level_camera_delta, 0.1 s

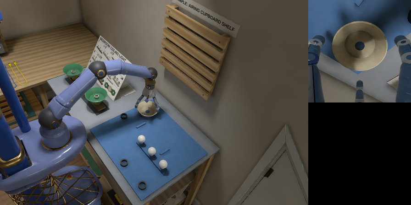R 57 1114 1114, 0 100 0, -76 0 65, 142, tips 0 -82 147, 71 41 147, -71 41 147. Base. Camera 1200, 6 70 71, 100 -8 0

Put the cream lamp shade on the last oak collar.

R500525500500500500499t500500500i500500500m500500500
